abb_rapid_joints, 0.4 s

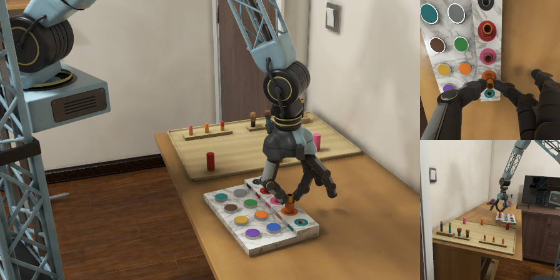R joints 53 44 -4 111 13 23 -47, 411 -514 80, 5 -2 -100, 93 -36 6, 12, tips 0 -18 175, 30 95 176, 0 17 177, -30 94 176. Torso joints 609. Camera -374 -1220 690, 56 72 -41, 78 -63 -4
MoveAbsJ [53.2,44.1,-4.2,111.3,13.1,22.6,-46.8], vmax, fine, tool0;
g_MoveTo 11.5;
Set_thumb [0.0,-18.3,175.2];
Set_index [30.3,94.7,175.9];
Set_middle [0.0,16.5,177.4];
Set_ring [-30.3,94.4,176.3];
Set_torso [608.7];

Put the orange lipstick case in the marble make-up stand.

MoveAbsJ [53.6,45.6,-3.8,111.1,13.2,21.2,-47.0], vmax, fine, tool0;
g_MoveTo 0.0;
Set_thumb [0.0,-10.4,171.8];
Set_index [30.3,94.4,176.0];
Set_middle [0.0,3.8,172.6];
Set_ring [-30.3,94.0,176.5];
